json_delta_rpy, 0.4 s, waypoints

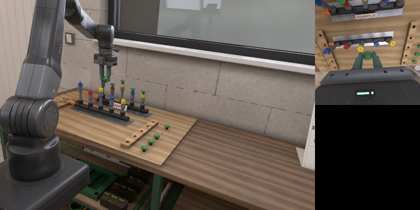R 572 116 223, 0 0 -100, -1 -100 0, 27. Base. Camera -348 -562 508, 87 36 -34, 41 -91 10

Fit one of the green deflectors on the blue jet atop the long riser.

{"arm": {"position": {"x": 3.2, "y": 127.8, "z": 5.6}, "rotation": {"roll": 0.3, "pitch": 0.0, "yaw": 0.0}, "grip": 0.21}}
